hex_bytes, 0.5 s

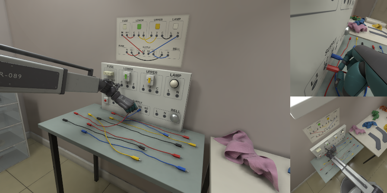R -60 349 790, 27 90 35, 89 -9 -46, 0, tips 14 42 102, 20 57 102, 7 32 70, -8 28 64, -17 31 57. Base. Camera 1191, 2 29 96, 100 -8 0

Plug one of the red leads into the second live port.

8137EA820800800800FFF800800800800800800800800800800800800800800800800800800
